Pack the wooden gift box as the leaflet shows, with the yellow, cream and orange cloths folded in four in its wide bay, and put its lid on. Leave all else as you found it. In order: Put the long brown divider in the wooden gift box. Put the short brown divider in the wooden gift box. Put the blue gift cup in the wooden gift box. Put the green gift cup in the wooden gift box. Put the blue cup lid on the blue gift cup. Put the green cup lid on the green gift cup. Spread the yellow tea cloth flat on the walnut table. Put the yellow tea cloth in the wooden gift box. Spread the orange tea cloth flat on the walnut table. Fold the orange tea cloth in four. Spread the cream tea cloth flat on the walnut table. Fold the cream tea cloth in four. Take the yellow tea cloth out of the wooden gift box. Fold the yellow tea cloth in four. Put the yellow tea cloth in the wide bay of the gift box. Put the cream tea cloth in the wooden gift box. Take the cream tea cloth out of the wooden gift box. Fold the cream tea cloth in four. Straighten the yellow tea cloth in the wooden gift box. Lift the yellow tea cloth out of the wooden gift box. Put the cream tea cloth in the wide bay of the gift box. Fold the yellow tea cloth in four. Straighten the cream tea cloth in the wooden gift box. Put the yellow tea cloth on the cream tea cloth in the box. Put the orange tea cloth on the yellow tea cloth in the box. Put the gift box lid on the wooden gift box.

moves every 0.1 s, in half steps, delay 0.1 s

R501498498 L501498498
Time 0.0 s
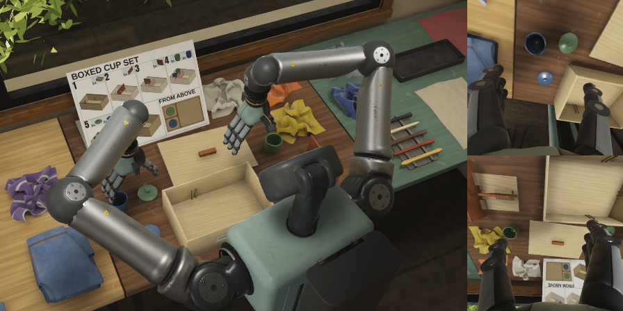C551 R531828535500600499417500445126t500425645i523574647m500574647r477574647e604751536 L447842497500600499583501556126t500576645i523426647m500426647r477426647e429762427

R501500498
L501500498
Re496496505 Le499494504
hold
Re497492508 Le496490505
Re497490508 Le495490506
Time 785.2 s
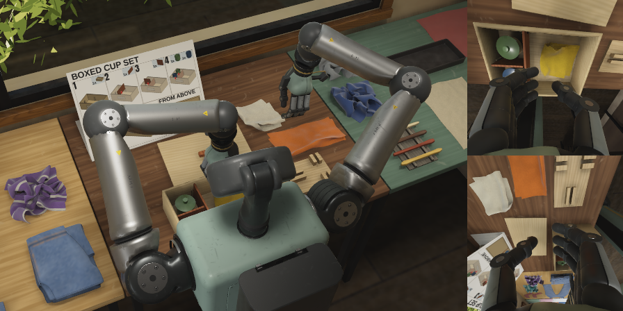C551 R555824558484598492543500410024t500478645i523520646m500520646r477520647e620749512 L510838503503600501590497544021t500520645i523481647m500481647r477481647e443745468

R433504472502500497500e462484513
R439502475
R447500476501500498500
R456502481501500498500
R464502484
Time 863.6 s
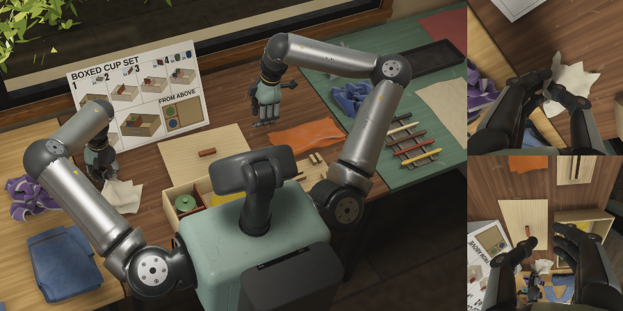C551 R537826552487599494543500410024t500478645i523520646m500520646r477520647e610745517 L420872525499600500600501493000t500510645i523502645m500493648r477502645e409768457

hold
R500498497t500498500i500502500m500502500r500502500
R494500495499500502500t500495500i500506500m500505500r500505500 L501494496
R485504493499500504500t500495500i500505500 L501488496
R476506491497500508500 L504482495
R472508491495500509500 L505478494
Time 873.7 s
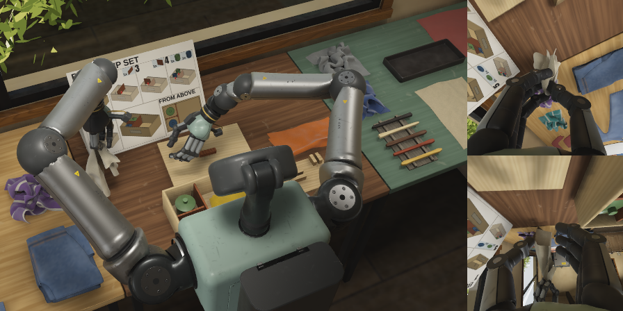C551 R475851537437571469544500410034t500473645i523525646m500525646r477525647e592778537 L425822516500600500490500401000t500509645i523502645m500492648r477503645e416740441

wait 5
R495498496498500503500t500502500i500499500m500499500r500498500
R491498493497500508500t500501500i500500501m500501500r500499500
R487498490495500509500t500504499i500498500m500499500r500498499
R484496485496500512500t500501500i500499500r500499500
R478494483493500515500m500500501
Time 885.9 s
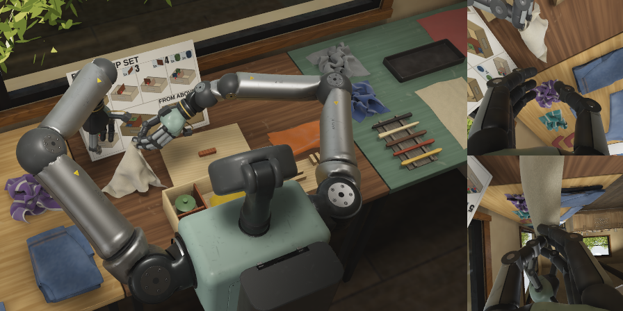C551 R452830526422550462544500410000t500493646i523497645m500508649r477496645e584782539 L424822516500600500490500401028t500524645i523478646m500478647r477478646e416739441

hold
hold
R501496498 L497496495500504500500
R501492498 L491492493500510500500
R501490498501500498500 L483488489500514500500
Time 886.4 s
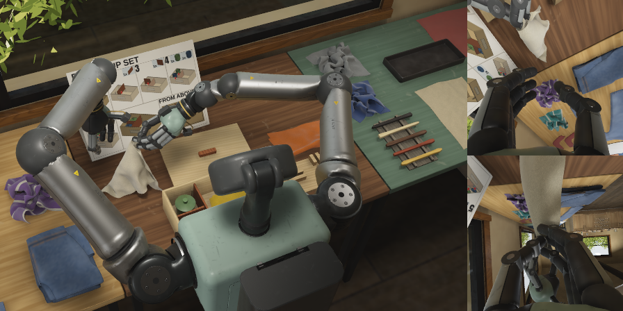C551 R452829526422550462544500410000t500493646i523497645m500508649r477496645e584782539 L423821515500600500486500401028t500524645i523478646m500478647r477478646e416739440

R501490498 L478486485500518500500
R501486498 L472482483502524501500
R501484498501500498500 L471482482502528501500e505488484
R501484498e492484497 L475486483502530501500
R501486498501500498500 L481492488504530501500
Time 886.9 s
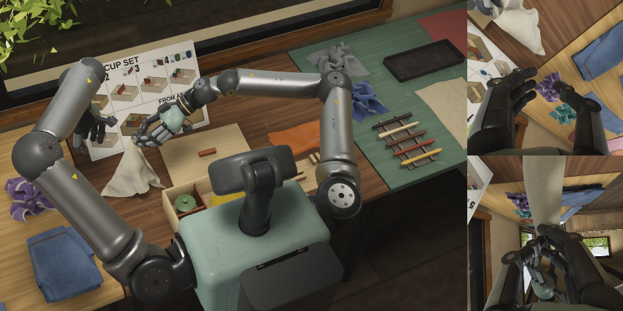C551 R452826526423551463544500410000t500493646i523497645m500508649r477496645e584779538 L416817511500600501463501407028t500524645i523478646m500478647r477478646e416736435

R500488500501500498500 L487498490506528502500
R498488499 L492500491509528502500
R500486497501500498500 L493502492509530502500
R501486496 L493502492509530502500
R501486498501500498500 L493502492509528502500
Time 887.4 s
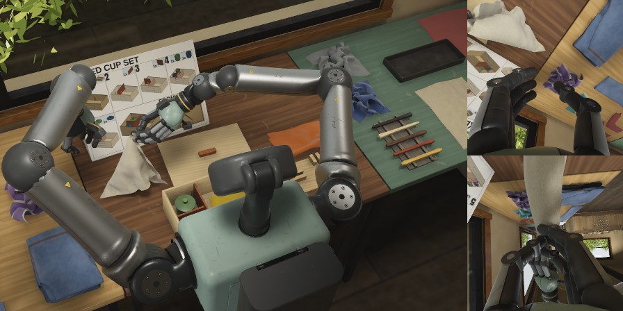C551 R451823527423553463543500410000t500493646i523497645m500508649r477496645e583776538 L413818510500600508439507421028t500524645i523478646m500478647r477478646e411737428

R501488498 L493502492509528502500
R501488498501500498500 L493502492509530502500e478518483
R501488498 L492500491506528502500e477520484
R501486498501498498500 L492502491506528502500e482514484
R501488498 L493502492509530502500e481516482
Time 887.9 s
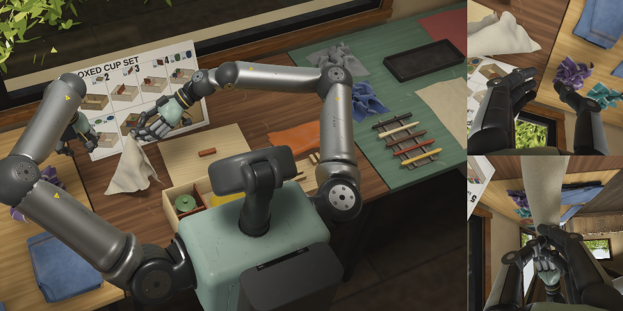C551 R451820527424554463544500410000t500493646i523497645m500508649r477496645e583774537 L411818508502599514421510439028t500524645i523478646m500478647r477478646e407740423

R501488498500500497500 L493502492509528502500e478524483
R501486498 L493502492509528502500e480522484
R501486498501500498500 L493502492509528502500
R501488498 L493500492507530501500e484518485
R501488498501500498500 L493502492507530501500e481526488
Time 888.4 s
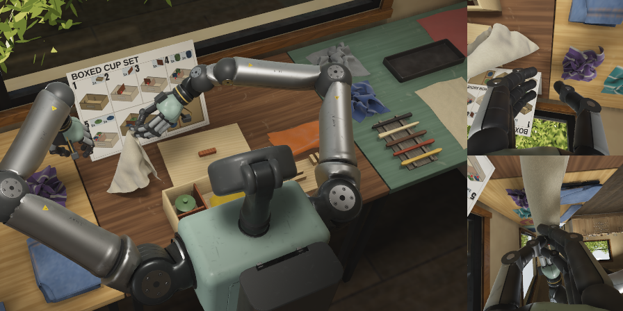C551 R451817526425556463544500410000t500493646i523497645m500508649r477496645e581772536 L408819506506597522406513468028t500524645i523478646m500478647r477478646e401746415

R500488500 L493502492509528502500e483524486
R500486500501500498500 L493502492509528502500
R502486497 L493500492509528502500
R502488497501500498500 L493502492510528500500
R501488498 L495506493511526499500e478534483
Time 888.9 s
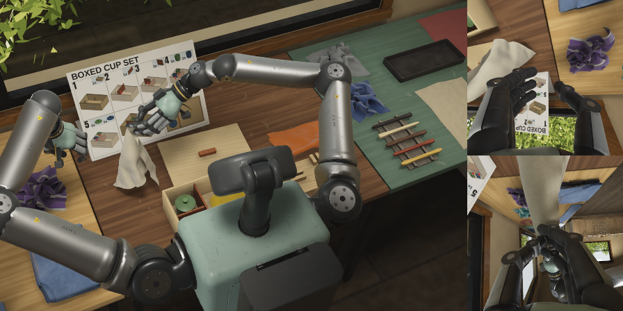C551 R451814527426557464544500410000t500493646i523497645m500508649r477496645e581769536 L406821505513595527401514495028t500524645i523478646m500478647r477478646e396751409

R501488498501500498500 L497510495515526497500e476542479
R501488498 L497512495517524495500e479544475
R501488498501500498500 L498510493517524495500e480544477
R501486498501500498500 L499510492517524495500e483540476
R503488500501500498500 L498510493517524495500
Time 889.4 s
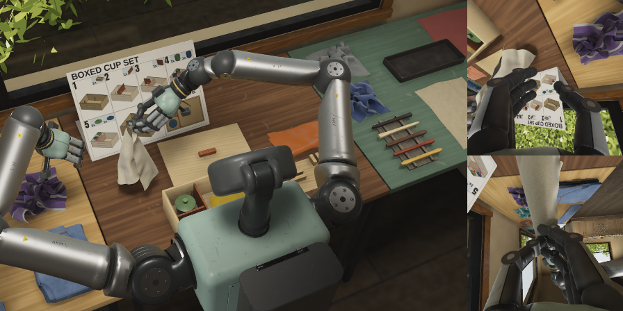C551 R450811526427559464544500410000t500493646i523497645m500508649r477496645e580767535 L405824504524590537404517521028t500524645i523478646m500478647r477478646e390763401

R503488500501500498500 L497512495515526494500
R503488500501500498500 L498512496516526492500
R501488498501500498500 L499510494518524494500e490536484
R501488498501500498500 L498510493517524495500e490536490
R502488497501500498500 L498512493517524495500e493526492
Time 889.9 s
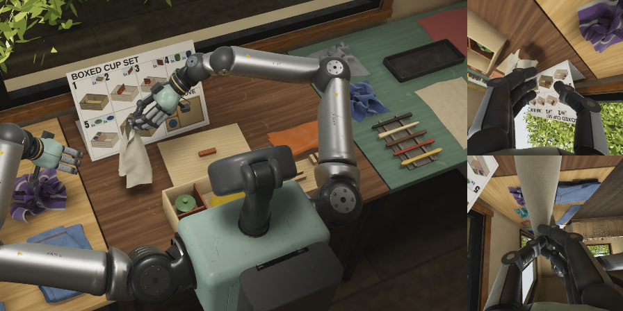C551 R450808527428560465544500410000t500493646i523497645m500508649r477496645e579764534 L404827503539582542413518546028t500524645i523478646m500478647r477478646e388772396

R501488498500500497500 L498512496517524495500
R503488500 L498510496517524495500
R503488500501500498500 L498512496515524494500
R503488500 L499512494515524494500
R501488498501500498500 L498512493518524494500
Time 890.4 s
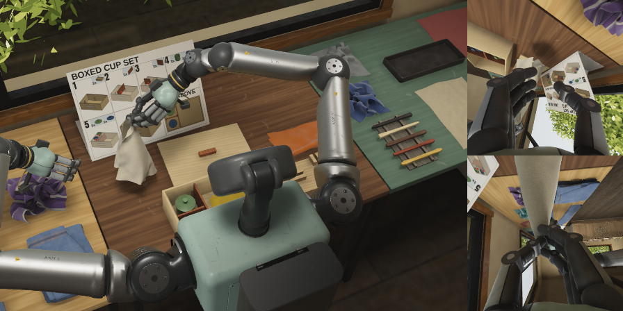C551 R450805527429562465544500410000t500493646i523497645m500508649r477496645e578762533 L403831502554572543428513568028t500524645i523478646m500478647r477478646e387776395

R501488498501500498500 L497510495518524494500
R501488498501500498500 L497512495517526495500
R503488500501500498500 L500512497517524495500
R503490500501500498500 L500510497514522496500
R502490497 L500508497514520496500
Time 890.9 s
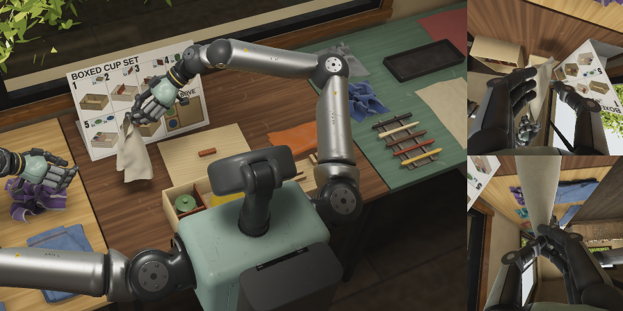C551 R450803527431564466544500410000t500493646i523497645m500508649r477496645e577760532 L402834501567562540446505584028t500524645i523478646m500478647r477478646e386778399

R502490497 L500506497511516496500
R503492500501500498500 L501506496508512496500
R503494500 L502502497507508498500
L502502497506506499500
L501500498502504501500
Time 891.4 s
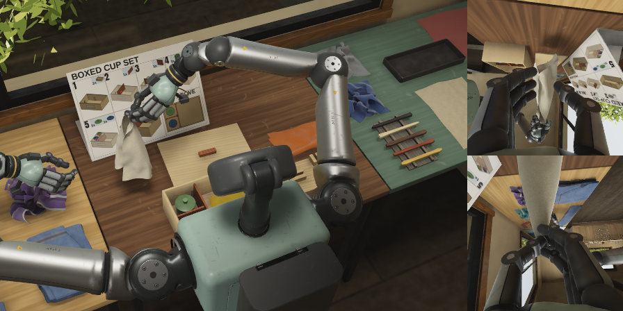C551 R449801527431564466544500410000t500493646i523497645m500508649r477496645e576759532 L402836500573557537455500590028t500524645i523478646m500478647r477478646e386778402

R504498498
hold
hold
hold
hold
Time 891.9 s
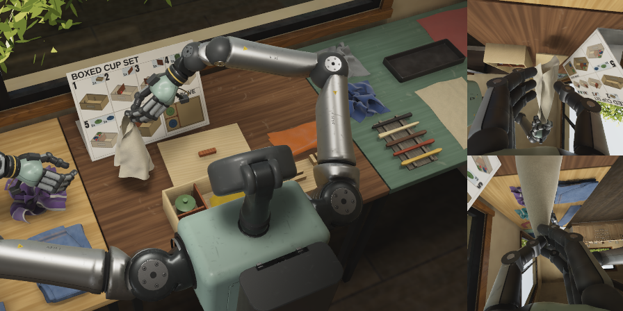C551 R449801527431564466544500410000t500493646i523497645m500508649r477496645e576759532 L402836500573558536456500590028t500524645i523478646m500478647r477478646e386778402

L506496499
R506498499
hold
hold
hold
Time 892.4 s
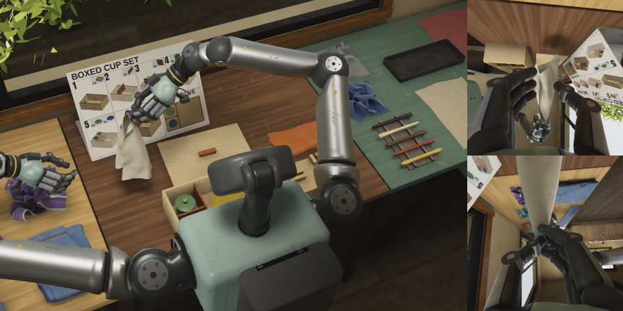C551 R450801527431564466544500410000t500493646i523497645m500508649r477496645e576759532 L402836500573558536456500590028t500524645i523478646m500478647r477478646e386778402

hold
hold
hold
hold
hold
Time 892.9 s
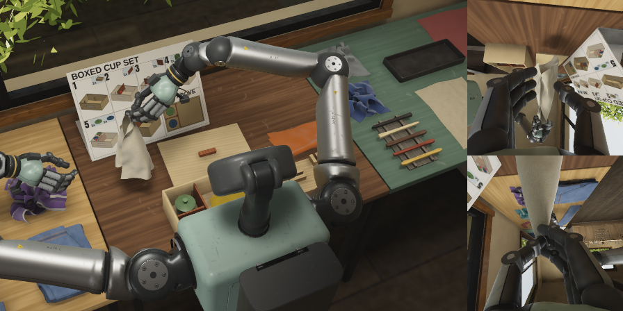C551 R450801527431564466544500410000t500493646i523497645m500508649r477496645e576759532 L402836500573558536456500590028t500524645i523478646m500478647r477478646e386778402

hold
hold
hold
hold
hold
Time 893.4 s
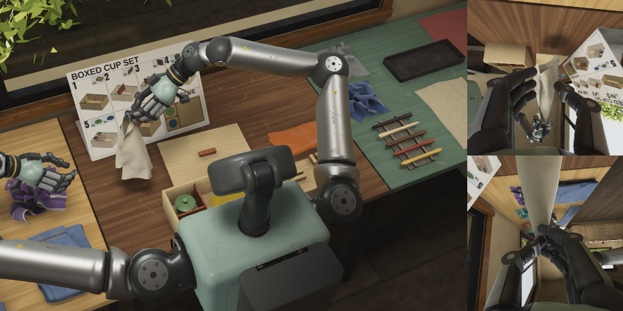C551 R450801527431564466544500410000t500493646i523497645m500508649r477496645e576759532 L402836500573558536456500590028t500524645i523478646m500478647r477478646e386778402

hold
L507502501502500497500t500497500i500502500m500503500r500502500
L513508500502500494500t500497499i500501500m500502499r500501500
L518516499503500492500t500494498i500502499m500503499r500503499
L523520500506500489500t500498500i500502500m500502500r500502500
L529526502508500486500t500498500i500501500m500501500r500501500
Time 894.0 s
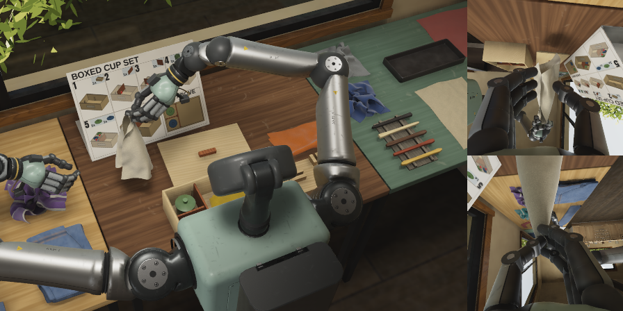C551 R450801527431564466544500410000t500493646i523497645m500508649r477496645e576759532 L405838501576553537456500590022t500520644i523480646m500480646r477480646e386782401

L533530503508500483500t500496499i500502500m500502500r500501500
L533532503508500483500t500500501i500501500m500501500r500501500
L536534503508500483500t500498500m500501500
L538532504510498485500t500502501
L538528504508498486500
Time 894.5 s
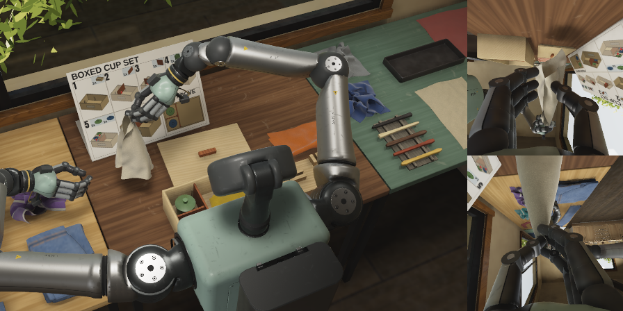C551 R450801527431564466544500410000t500493646i523497645m500508649r477496645e576759532 L414847502583538540457500590019t500518645i523481646m500482646r477482646e385792399

L542522508506500489500
L547518512
L546512516501500498500
L542508515
L534506512
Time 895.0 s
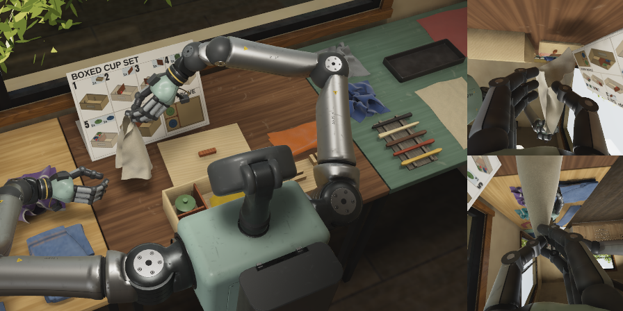C551 R450801527431564466544500410000t500493646i523497645m500508649r477496645e576759532 L425853506586531541457500590020t500520645i523481646m500482646r477482646e385797401

L528504507500498500500
L523502506
L516502505
hold
hold
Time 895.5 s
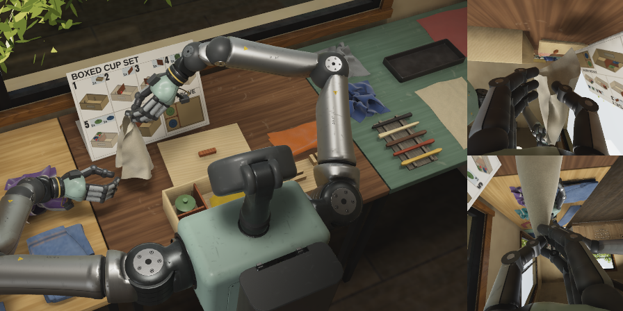C551 R450801527431564466544500410000t500493646i523497645m500508649r477496645e576759532 L431854508585531542456500590020t500520645i523481646m500482646r477482646e385798402

hold
hold
hold
L509498502
L515498504
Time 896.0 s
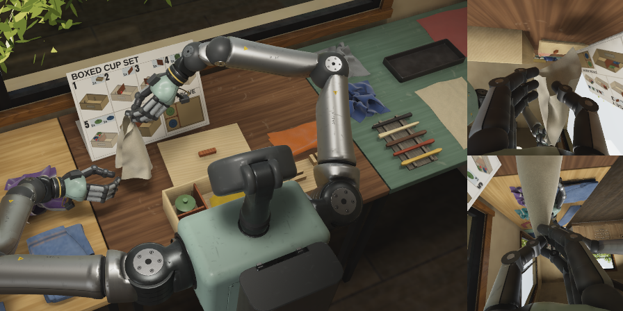C551 R450801527431564466544500410000t500493646i523497645m500508649r477496645e576759532 L431854508585531542456500590020t500520645i523481646m500482646r477482646e385798402

L519498508
L522498507
L522498507
L521498509
L518498506
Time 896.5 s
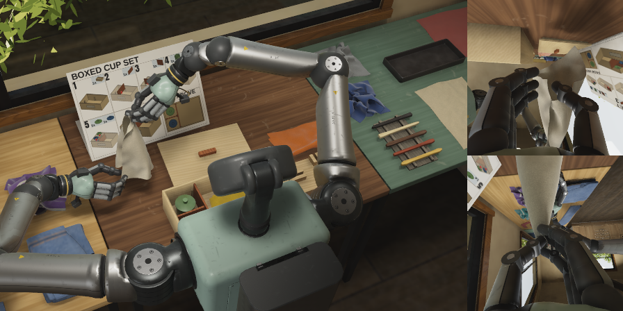C551 R450801527431564466544500410000t500493646i523497645m500508649r477496645e576759532 L436854510585531542456500590020t500520645i523481646m500482646r477482646e385798404

L515498504
hold
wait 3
Lt500498500m500501500
Lt500495500i500504500m500504500r500504500
hold
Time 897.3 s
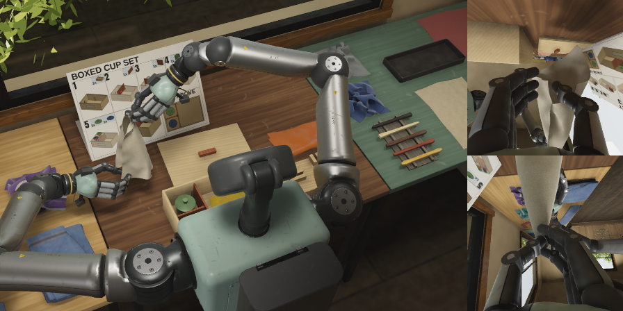C551 R450801527431564466544500410000t500493646i523497645m500508649r477496645e576759532 L438854511585531542456500590019t500519645i523481646m500482646r477482646e385799404

Lt500495500m500504500
Lt500495500i500504500m500504500r500504500
Lt500495500i500504500m500504500r500504500
Lt500495500m500504500
Lt500495500i500504500m500504500r500504500
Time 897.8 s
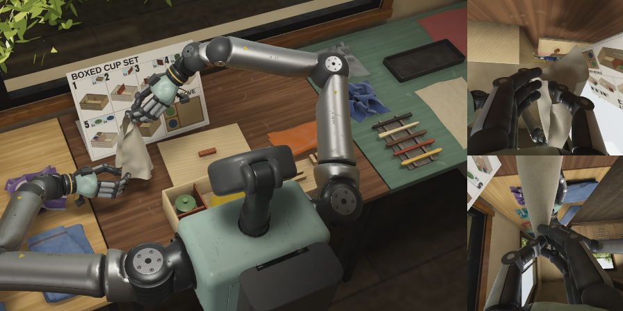C551 R450801527431564466544500410000t500493646i523497645m500508649r477496645e576759532 L438854511585531542456500590006t500512645i523487646m500488646r477488646e385799404

Lt500495500i500504500m500504500r500504500
Lt500495500i500504500m500504500r500504500
Lt500495500i500504500m500505500r500504500
Lt500494500i500504501r500504501
Lt500499499i500504500m500507499r500504500
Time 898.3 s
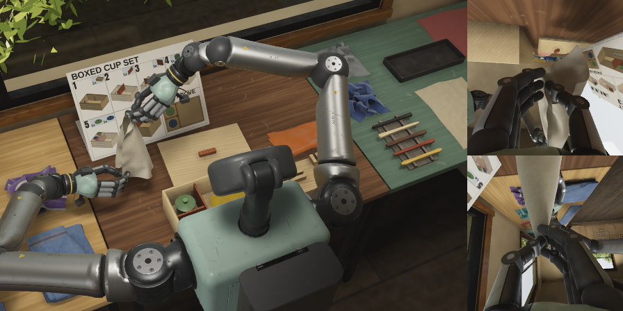C551 R450801527431564466544500410000t500493646i523497645m500508649r477496645e576759532 L438854511585531542456500590000t500508646i523492646m500491647r477492646e385799404

Li500505500m500503499r500505500
Li500506500r500506500
Lt500493497i500501499m500504498r500501499
Lt500490497i500501499m500506498r500501499
Lt500488495i500501498m500507497r500501498
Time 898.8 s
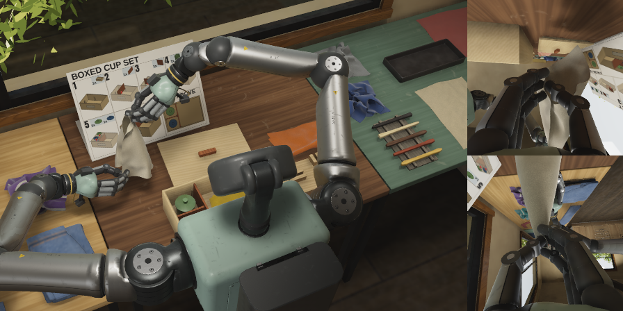C551 R450801527431564466544500410000t500493646i523497645m500508649r477496645e576759532 L438854511585531542456500590000t500508646i523498646m500491648r477498646e385799404

hold
hold
Lt500491496
hold
hold
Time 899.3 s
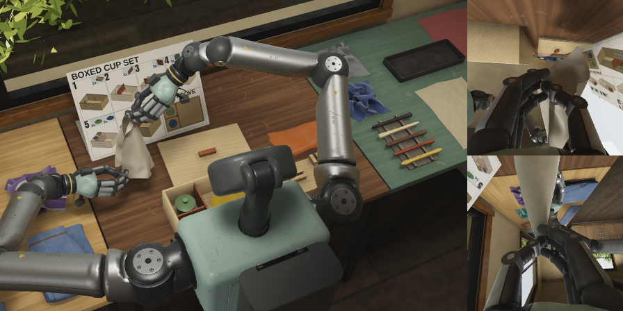C551 R450801527431564466544500410000t500493646i523497645m500508649r477496645e576759532 L438854511585531542456500590000t500504644i523499645m500488649r477499645e385798404

hold
hold
hold
hold
hold
